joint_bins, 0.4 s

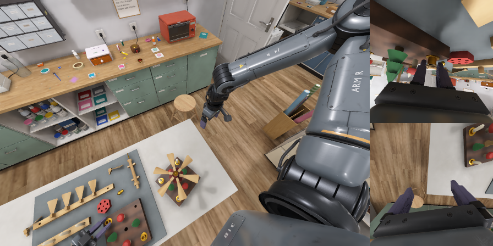R joints -31 128 9 126 -50 12 143, 370 -385 298, 0 0 -100, 0 100 0, 94. L joints 4 53 -20 78 -64 16 4, 399 326 67, 19 -74 -65, 97 25 0, 28. Torso joints 585. Base. Camera 209 -47 862, 37 -35 -86, -69 -72 0

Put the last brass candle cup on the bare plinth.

128 128 128 128 128 128 128 255 105 152 156 159 129 132 150 75 128 128 128 128
